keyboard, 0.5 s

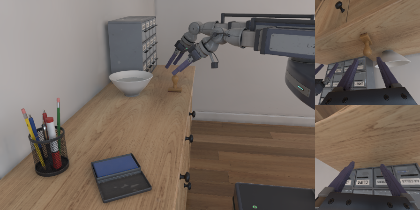R 72 337 1459, -49 82 29, -51 0 -86, 80. L 88 300 1180, -65 67 36, -48 0 -88, 56. Camera 398, 0 36 93, 100 1 0

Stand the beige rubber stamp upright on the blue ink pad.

R> f2 w1 L> a1 f2
